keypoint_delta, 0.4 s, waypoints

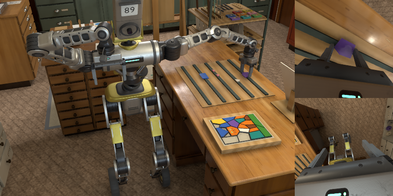R -185 579 1064, 0 100 0, -98 0 -22, 110. L 595 902 1665, 0 100 0, 47 0 -89, 61. Base. Camera 931, -3 54 84, 100 5 0

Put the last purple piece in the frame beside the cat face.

R500500500 L492472476497499503502499495 B500500500
